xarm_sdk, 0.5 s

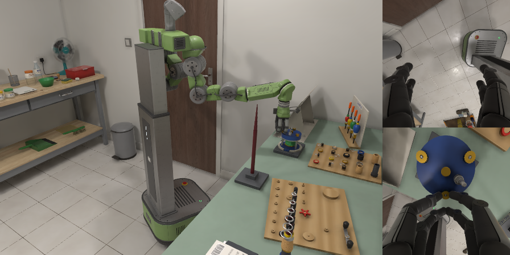R 444 -545 125, 0 0 -100, -53 -85 0, 11, tips 17 -14 146, 18 13 146, -18 3 145, -18 -6 145. L 37 471 124, 0 0 -100, 0 -100 0, 126, tips 18 74 147, 18 -74 147, -18 -74 147, -18 74 147. Base. Camera -688 -1599 820, 42 81 -41, 88 -48 -3
right.set_servo_cartesian([443.8, -545.4, 125.0, -179.9, 0.1, -32.1])
right.set_gripper_position(72)
right.move_thumb(17.1, -13.9, 145.9)
right.move_index(18.4, 12.8, 145.9)
right.move_middle(-18.4, 3.5, 145.4)
right.move_ring(-18.4, -5.8, 145.3)
left.set_servo_cartesian([36.7, 471.4, 124.2, 180.0, 0.1, 0.0])
left.set_gripper_position(850)
left.move_thumb(18.4, 74.0, 146.6)
left.move_index(18.4, -74.1, 146.5)
left.move_middle(-18.4, -74.1, 146.5)
left.move_ring(-18.4, 74.1, 146.5)
base.move(0.0, 0.0, 0.0)

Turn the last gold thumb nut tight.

right.set_servo_cartesian([446.3, -541.2, 126.2, -179.9, -0.2, -46.1])
right.set_gripper_position(0)
right.move_thumb(18.1, 12.2, 131.5)
right.move_index(18.4, -23.7, 122.6)
right.move_middle(-18.4, -31.6, 118.9)
right.move_ring(-18.4, 28.8, 120.7)
left.set_servo_cartesian([36.5, 471.6, 124.1, 180.0, 0.0, 0.0])
